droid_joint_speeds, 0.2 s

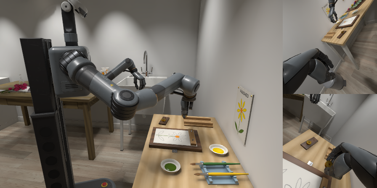R joints 38 51 -33 93 80 -67 -28, 619 -193 112, -2 1 -100, 50 87 0, 19, tips 17 28 123, 25 65 125, 6 64 124, -14 43 56. L joints 5 34 18 115 66 -98 -38, 490 362 140, 0 -1 -100, -64 77 -1, 14, tips 16 -31 124, 25 -62 125, 6 -62 125, -14 -62 121. Torso joints 666. Base. Camera 176 -990 487, 23 93 -28, 97 -24 -2

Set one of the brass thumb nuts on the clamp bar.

[0.07, -0.05, 0.06, -0.56, 0.37, -0.16, -0.88, 0.95, 0.000, 0.000, 0.000, 0.000, 0.000, 0.000, 0.000, 0.000, 0.000, 0.000, 0.000, 0.000, 0.00, 0.00, 0.00, 0.00, 0.00, 0.00, 0.00, 0.85, 0.000, 0.000, 0.000, 0.000, 0.000, 0.000, 0.000, 0.000, 0.000, 0.000, 0.000, 0.000, 0.000, 0.000, 0.000, 0.00]
